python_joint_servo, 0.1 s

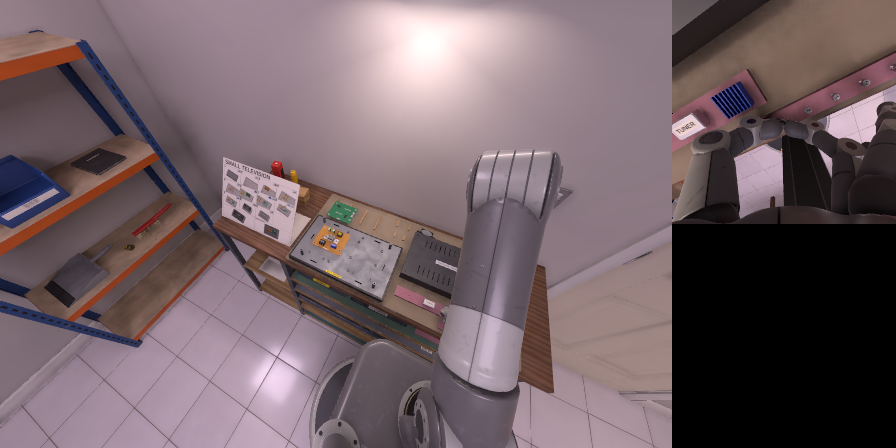R joints -20 45 -34 141 88 25 13, 373 -94 876, 2 -5 -100, -49 -87 3, 2, tips 0 -14 158, 30 120 161, 0 11 160, -30 120 161. Torso joints 879. Base. Head 28 52. Camera 7 192 1741, 54 29 -79, 47 -88 0
arm.servo_j([-0.344, 0.793, -0.599, 2.453, 1.542, 0.428, 0.230])
arm.gripper.move(0.002)
arm.move_thumb(0.000, -0.014, 0.158)
arm.move_index(0.030, 0.120, 0.161)
arm.move_middle(0.000, 0.011, 0.160)
arm.move_ring(-0.030, 0.120, 0.161)
torso.move(0.879)
base.move(0.000, 0.000, 0.000)
head.move(0.488, 0.907)

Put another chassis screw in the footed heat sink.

arm.servo_j([-0.346, 0.787, -0.602, 2.454, 1.530, 0.426, 0.241])
arm.gripper.move(0.000)
arm.move_thumb(0.000, -0.014, 0.157)
arm.move_index(0.030, 0.117, 0.164)
arm.move_middle(0.000, 0.009, 0.159)
arm.move_ring(-0.030, 0.118, 0.163)
head.move(0.485, 0.907)
